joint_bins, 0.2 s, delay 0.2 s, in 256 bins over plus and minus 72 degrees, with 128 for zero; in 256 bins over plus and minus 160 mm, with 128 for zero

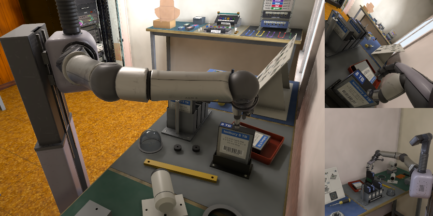R joints 116 70 58 59 -36 -70 -72, 527 -410 176, 9 11 -99, 64 76 14, 36, tips 13 15 104, 20 63 105, 5 63 105, -8 34 56. Torso joints 782. Base. Camera 212 -933 554, 15 85 -50, 98 -19 -3

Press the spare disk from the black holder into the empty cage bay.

128 128 128 127 128 128 128 113 128 128 128 128 128 128 128 128 128 128 128 128 128 127 128 128
